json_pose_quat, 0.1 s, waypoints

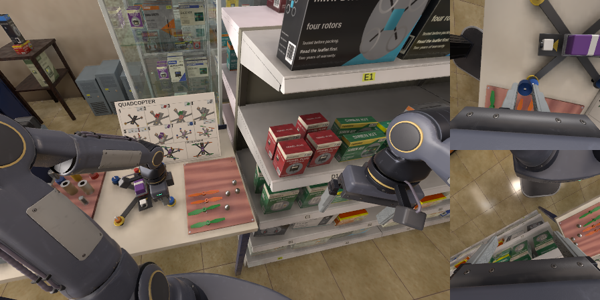R 307 -205 305, 0 0 -100, 0 100 0, 110. L 354 306 90, 0 0 -100, 84 54 0, 27. Base. Camera 50 19 701, 68 16 -72, 23 -97 0
{"right": {"position": [0.307, -0.205, 0.305], "rotation": [0.001, 0.000, -1.000, 0.000], "gripper": 0.110}, "left": {"position": [0.354, 0.306, 0.090], "rotation": [0.001, 0.478, 0.879, -0.002], "gripper": 0.027}, "base": [0.000, 0.000, 0.000]}

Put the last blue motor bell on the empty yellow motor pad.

{"left": {"position": [0.314, 0.389, 0.100], "rotation": [-0.001, 0.495, 0.869, 0.000], "gripper": 0.000}, "base": [0.001, 0.000, 0.000]}
